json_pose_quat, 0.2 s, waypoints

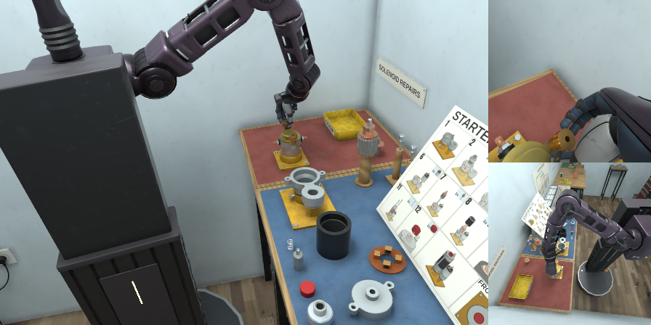R 154 -511 114, 0 0 -100, 99 11 0, 26, tips 13 20 105, 20 58 105, 5 58 105, -9 34 55, -18 33 49. Base. Camera -776 -179 645, 81 -16 -56, -27 -96 -11
{"arm": {"position": [0.154, -0.511, 0.114], "rotation": [0.001, 0.667, 0.745, 0.001], "gripper": 0.026, "thumb": [0.013, 0.020, 0.105], "index": [0.020, 0.058, 0.105], "middle": [0.005, 0.058, 0.105], "ring": [-0.009, 0.034, 0.055], "little": [-0.018, 0.033, 0.049]}, "base": [0.000, 0.000, 0.000]}

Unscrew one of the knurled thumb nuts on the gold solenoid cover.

{"arm": {"position": [0.154, -0.512, 0.114], "rotation": [0.002, 0.680, 0.733, 0.000], "little": [-0.017, 0.033, 0.050]}}
